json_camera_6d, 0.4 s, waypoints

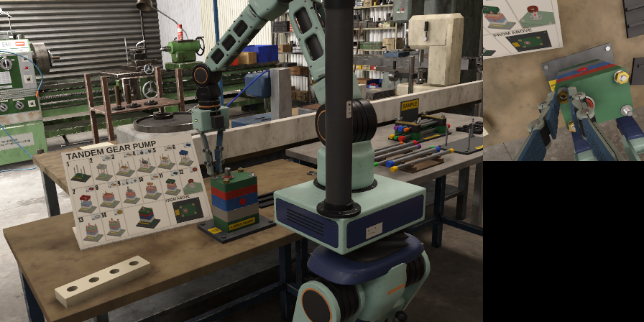R -82 20 1435, 6 96 28, 84 -20 51, 16. Base. Camera 608, -5 -96 -27
{"arm": {"position": [-0.082, 0.020, 1.435], "rotation": [-0.542, -0.200, 0.816, 0.838, -0.198, 0.508], "gripper": 0.016}, "base": [0.000, 0.000, 0.000]}

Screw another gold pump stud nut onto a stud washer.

{"arm": {"position": [-0.081, 0.024, 1.436], "rotation": [-0.541, -0.202, 0.817, 0.839, -0.197, 0.507], "gripper": 0.013}, "base": [0.000, 0.000, 0.000]}
